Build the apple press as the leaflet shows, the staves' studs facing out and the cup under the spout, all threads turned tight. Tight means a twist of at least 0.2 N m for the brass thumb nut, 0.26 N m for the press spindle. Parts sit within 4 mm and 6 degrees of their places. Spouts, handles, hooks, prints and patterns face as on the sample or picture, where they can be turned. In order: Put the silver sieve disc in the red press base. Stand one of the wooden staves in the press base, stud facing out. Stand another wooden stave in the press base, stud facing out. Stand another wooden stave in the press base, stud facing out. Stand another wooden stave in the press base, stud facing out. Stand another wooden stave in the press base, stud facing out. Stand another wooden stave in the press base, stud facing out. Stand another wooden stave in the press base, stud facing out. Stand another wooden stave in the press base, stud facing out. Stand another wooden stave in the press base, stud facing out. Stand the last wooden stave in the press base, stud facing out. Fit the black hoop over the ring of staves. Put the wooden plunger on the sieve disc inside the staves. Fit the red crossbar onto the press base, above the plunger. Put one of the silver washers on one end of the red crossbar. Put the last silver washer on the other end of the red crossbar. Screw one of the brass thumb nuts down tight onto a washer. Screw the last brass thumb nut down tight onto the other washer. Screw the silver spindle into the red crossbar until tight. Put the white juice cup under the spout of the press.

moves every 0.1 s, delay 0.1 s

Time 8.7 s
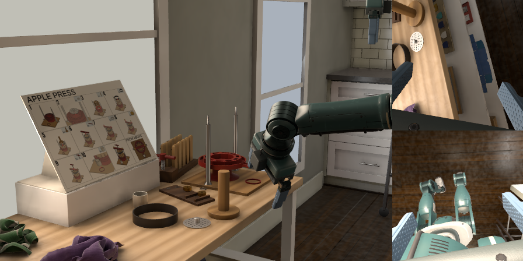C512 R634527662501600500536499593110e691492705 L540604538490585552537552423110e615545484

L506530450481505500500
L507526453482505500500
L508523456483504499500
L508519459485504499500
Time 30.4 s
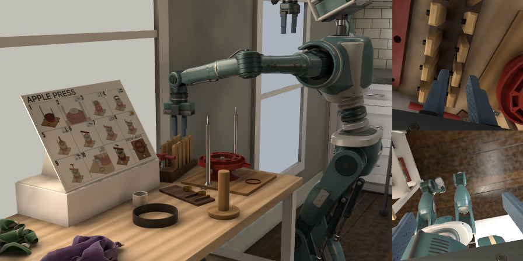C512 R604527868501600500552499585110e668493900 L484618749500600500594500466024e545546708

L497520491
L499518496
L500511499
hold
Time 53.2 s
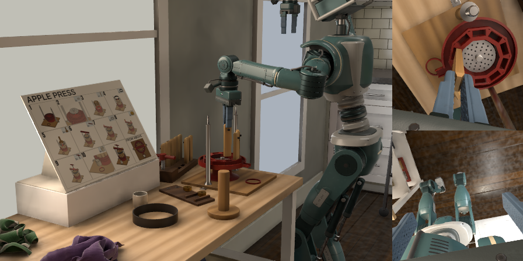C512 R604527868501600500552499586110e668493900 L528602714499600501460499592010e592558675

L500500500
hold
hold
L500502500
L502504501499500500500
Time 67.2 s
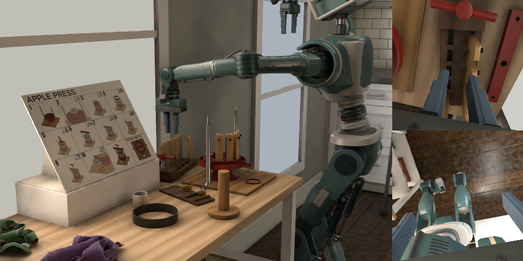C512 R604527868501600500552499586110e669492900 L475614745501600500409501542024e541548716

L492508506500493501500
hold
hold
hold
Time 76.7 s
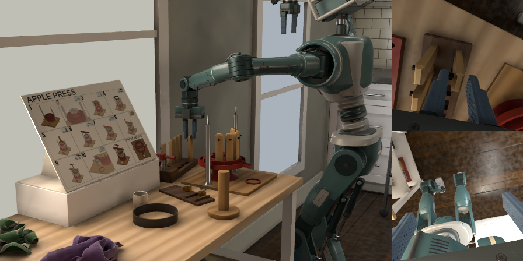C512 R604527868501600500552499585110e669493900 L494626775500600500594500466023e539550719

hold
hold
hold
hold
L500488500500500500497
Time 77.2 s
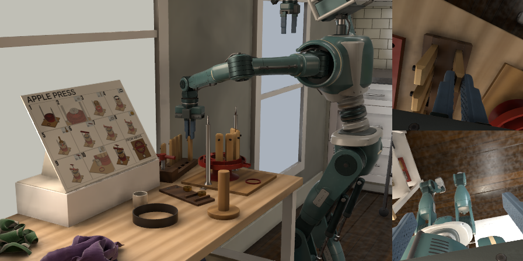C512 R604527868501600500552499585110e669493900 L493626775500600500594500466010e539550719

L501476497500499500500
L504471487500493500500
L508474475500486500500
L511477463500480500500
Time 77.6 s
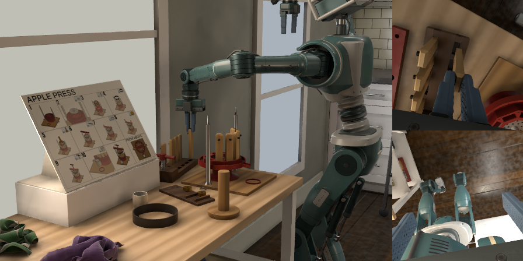C512 R604527868501600500552499585110e668493900 L495616770499600500597500475010e542547713

L514479456500475500500
L515481453500473500500
L515481452500473500500
L516482452500474500500
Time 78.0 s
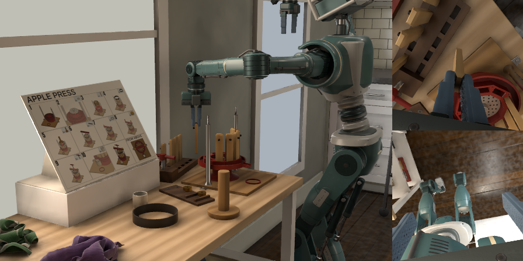C512 R604527868501600500552499586110e668493900 L501607751499600500599501512010e554547697

L516484452500473500500
L516487452500474500500
L515491452500475500500
L514493456500477500500
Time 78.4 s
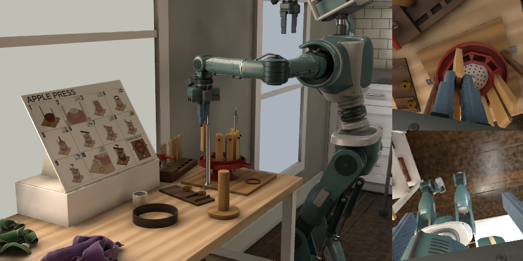C512 R604527868501600500552499585110e668493900 L508602733499600501590501544010e565549687

L511496463500480500500
L508502475500487500500
L504507486500493500500
L502506494
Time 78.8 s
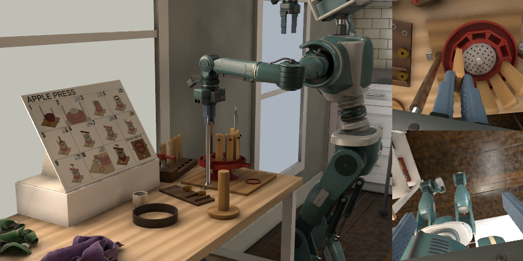C512 R604527868501600500552499585110e668493900 L512602720498600501577501564010e576552680

L501502498499499499500
L500500500
L499500501500500500500
hold
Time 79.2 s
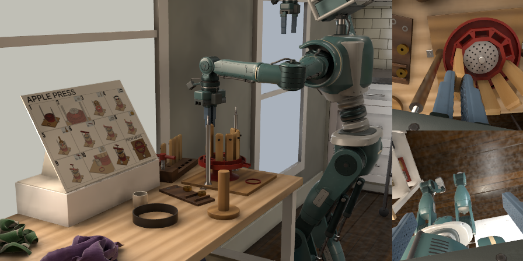C512 R604527868501600500552499585110e669493900 L512603719499600500575501566010e577553680

hold
L502504498e503505500
L503509496
L502510497500500499500
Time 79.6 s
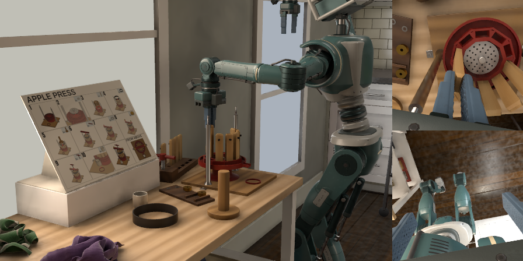C512 R604527868501600500552499586110e668492900 L513604718499600501575501566010e578554679

L501510499
L500510500
L500511500
L500509500
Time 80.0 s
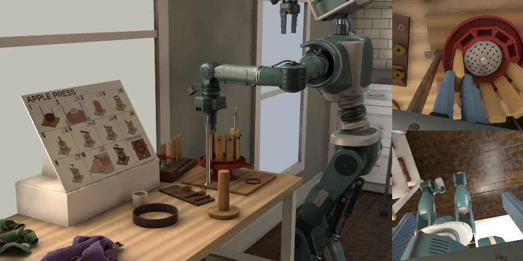C512 R604527868501600500552499586110e669492900 L513608718500600500575500566010e578554679

L500506500
L500503500
hold
hold
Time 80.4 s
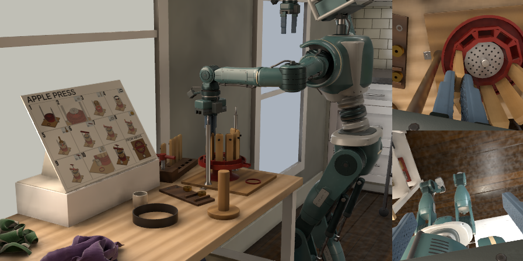C512 R604527868501600500552499585110e669492900 L513610718500600500575500566010e578554679

L500500500500500500511
hold
hold
hold
L500499500
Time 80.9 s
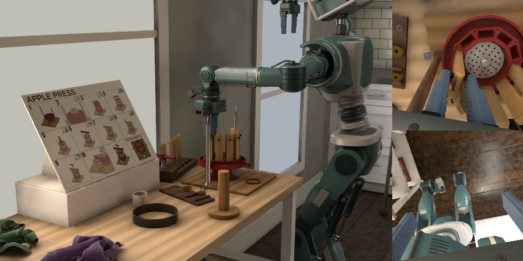C512 R604527868501600500552499585110e669492900 L513610718500600500575500566021e578554679

L499490501500501500500
L495481504500503500500
L485485510500510500500
L474495516500518500500
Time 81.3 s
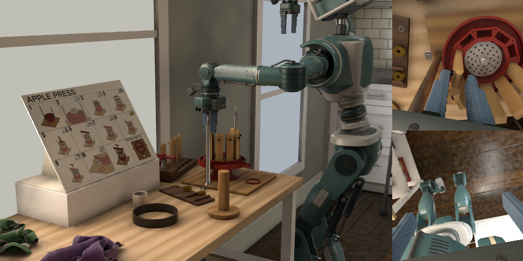C512 R604527868501600500552499586110e669492900 L512606719500600500577500563021e575553681

L465505522500526500500
L459510525500530500503
L456512528500532500500
L454514529500533500500
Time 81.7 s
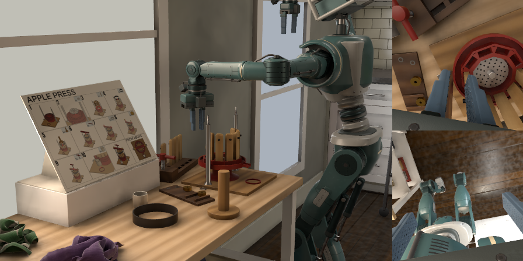C512 R604527868501600500552499586110e669492900 L496608728500600500595500530024e559548692

L456514528500532501500e463491542
L458514526500531501500e466495544
L463510522500527501500
L471511519500522500500
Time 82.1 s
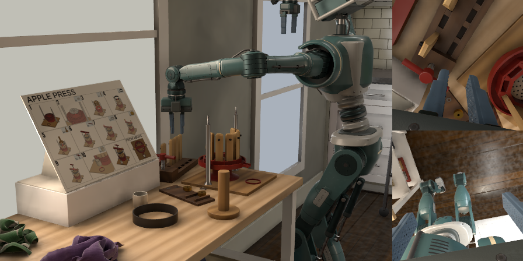C512 R604527868501600500552499585110e669492900 L480612738500600500600500491024e547546705

L479510513501515501500
L487509507501509501500
L494506503500504500500
hold
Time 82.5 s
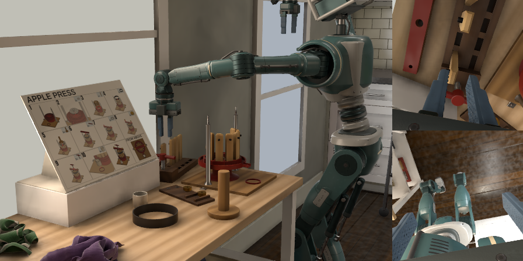C512 R604527868501600500552499586110e669492900 L470617744500600500594500466024e540549718

hold
hold
hold
L498508494500501501500
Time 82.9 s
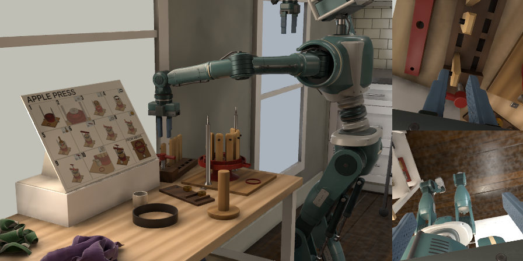C512 R604527868501600500552499585110e668492900 L470617744500600500594500466024e540549719

L496516489
L497521489
L498519496
L499512500
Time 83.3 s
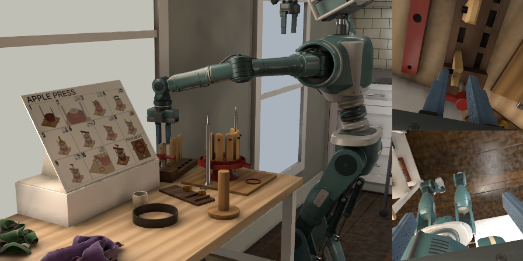C512 R604527868501600500552499586110e668492900 L469625740499600500594501465024e539552719

L500504500
hold
L500500500500500501485
L500500500
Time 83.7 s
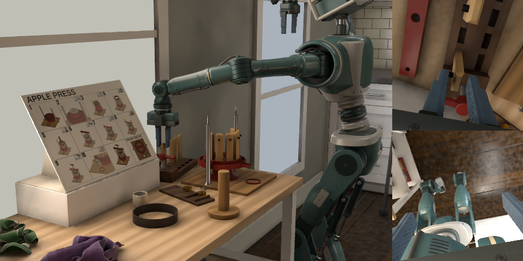C512 R604527868501600500552499586110e668492900 L469626740499600500594501465019e539552719

L500500500500500500500
hold
hold
L500500500500500500497
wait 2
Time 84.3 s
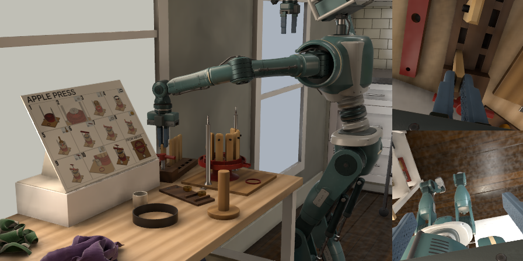C512 R604527868501600500552499585110e668492900 L469626740499600500594501465010e539552719

L500487500
L501475500500501500500
L506467500500504500500
L514468500500509500500
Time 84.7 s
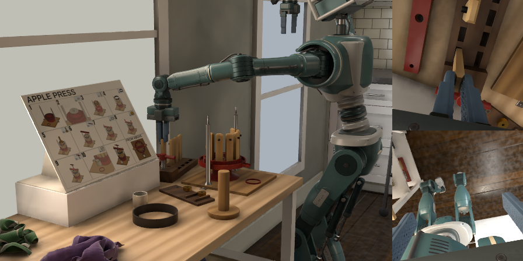C512 R604527868501600500552499585110e668492900 L469619740499600500593501464010e540550718

L524475500500517500500
L534483499500525500500
L541487499500531500500
L545487500500534500500
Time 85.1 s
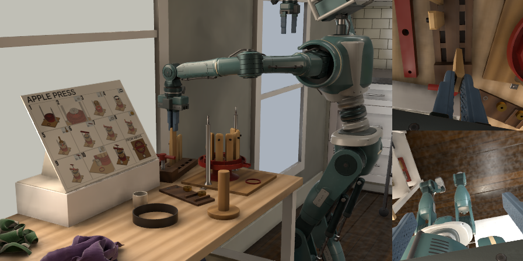C512 R604527868501600500552499586110e668492900 L483609740498600500576502435010e549546703

L548487501500535499500
L548488500500535499500
L548489500500536500500
L548490500500535500500
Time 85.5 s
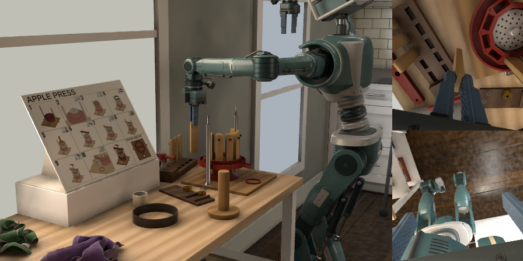C512 R604527868501600500552499585110e668492900 L503604741498600501535501406010e560548691

L546491500500533499500
L542493500500530499500
L535496500500526499500
L528498500500520499500
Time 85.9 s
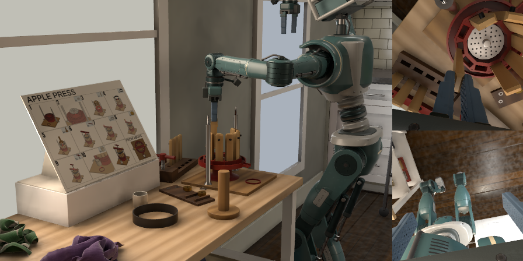C512 R604527868501600500552499585110e668492900 L520601741498600501492501400010e570551684

L519503500500514499500
L511507500500508499500
L505506500
hold
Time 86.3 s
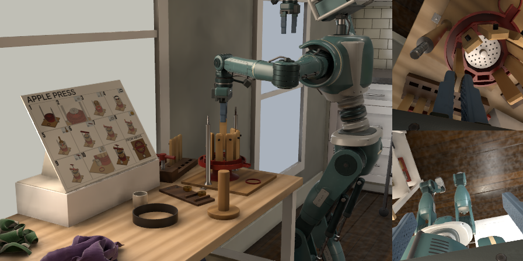C512 R604527868501600500552499586110e668492900 L526603741499600501478501402010e573551682

hold
hold
L503504500
L505509499499501500500
L504511499
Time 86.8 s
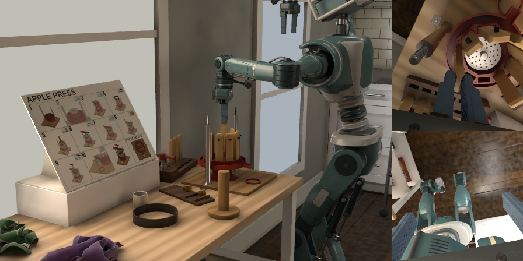C512 R604527868501600500552499586110e668492900 L527604741499600501478501402010e573552682

L501510500
L500510500
L500511500
L500509500
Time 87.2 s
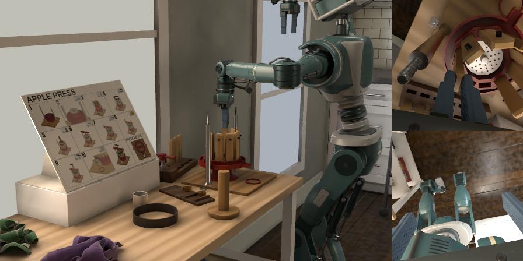C512 R604527868501600500552499585110e669492900 L527608741499600500478500402010e573552682

L500506500
hold
L500501500
hold
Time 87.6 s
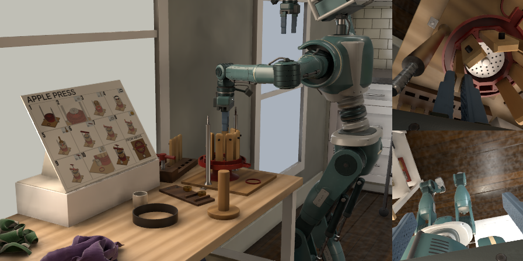C512 R604527868501600500552499585110e668492900 L527611741499600500478500402010e573552682

hold
L500500500500500500511
hold
hold
hold
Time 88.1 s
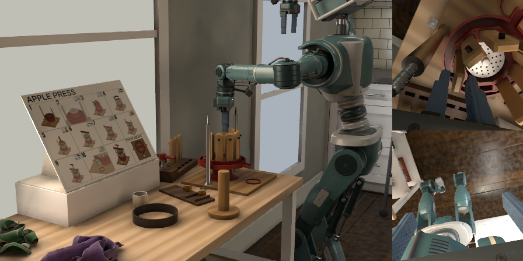C512 R604527868501600500552499585110e668492900 L527611741499600500478500402021e573552682

L500498500
L499488500500499500500
L498479501500498500500
L492481504500491500500
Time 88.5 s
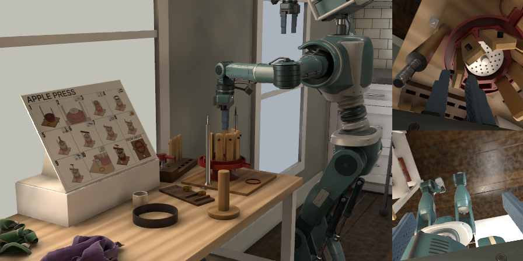C512 R604527868501600500552499585110e668492900 L527606741499600500479500402021e573551682

L484489507500484500500
L474498511500478500500
L467503515500473500503
Re499500500 L462507517500469500500e469489524
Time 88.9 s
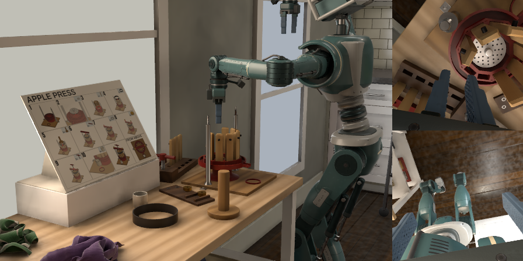C512 R604527868501600500552499585110e669492900 L517604745499600500509500400024e565550687

L459510518500467500500e468488528
L457510518500467501500
L458512519500467500500
L458511519500467500500
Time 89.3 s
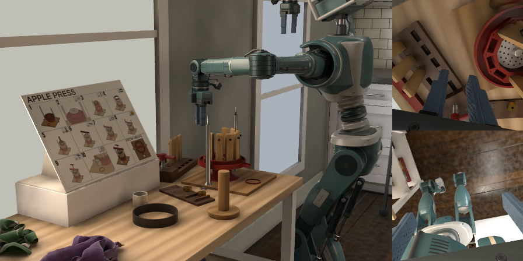C512 R604527868501600500552499585110e668493900 L500608753500600500553500415024e552545699

L459511518500467500500
L462510517500469500500
L466510516500472501500
L472509513500477501500
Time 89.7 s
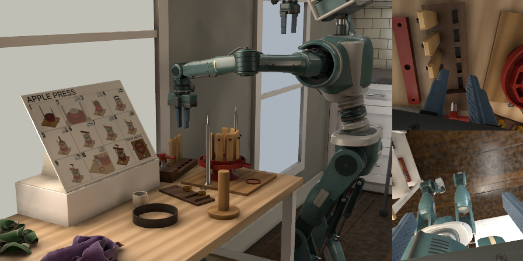C512 R604527868501600500552499585110e668493900 L484612760500600500585500447024e542545714

L478508510500481500500
L487510506500487500500
L494512503500492501500
L498508500
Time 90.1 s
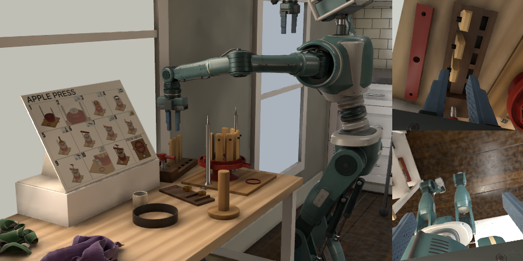C512 R604527868501600500552499586110e668493900 L477616762500600500594500466024e538547722

L500503499500499500500
hold
hold
hold
L499501499
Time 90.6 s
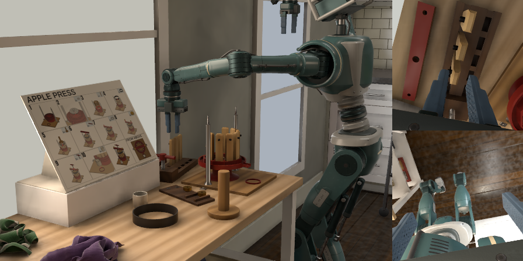C512 R604527868501600500552499585110e668493900 L477617762500600500594500466024e538547722

L498509496
L496517492501501501500
L497521493
L498519496
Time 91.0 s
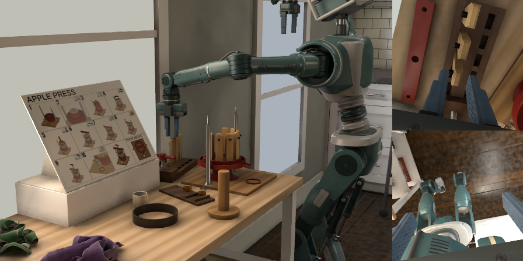C512 R604527868501600500552499586110e668493900 L476623760499600500594501466024e538550721

L500512500500501500500
hold
hold
L500500500500500500485
hold
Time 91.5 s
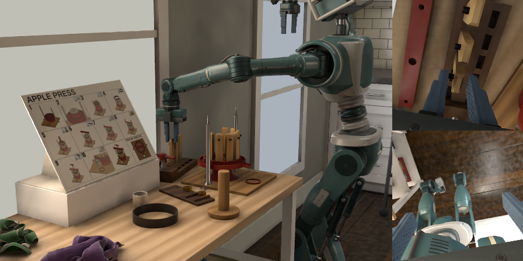C512 R604527868501600500552499585110e668493900 L476626760499600500594501465024e538551722

L500500500
hold
hold
hold
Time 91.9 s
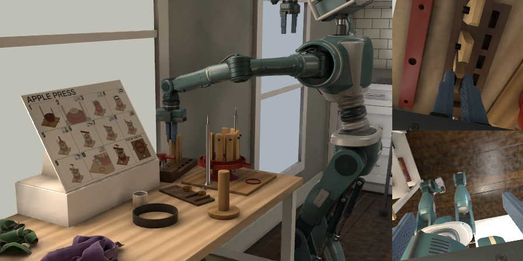C512 R604527868501600500552499585110e668493900 L476626760499600500594501465010e538551722

L500486499500500500497
L503473497500499500500
L514468486500494500500e511482476
L527472474499489500500e520486460
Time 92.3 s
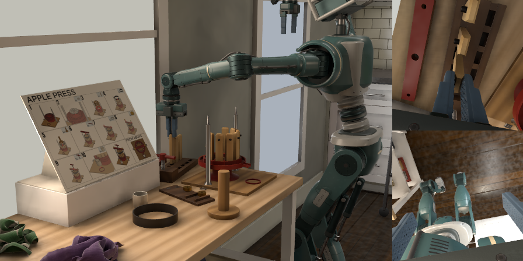C512 R604527868501600500552499585110e668493900 L478617758499600500595501468010e540547717

L535476465500486500500e528492451
L537478463500485500500
L538481462500485500500
L538480463500485500500
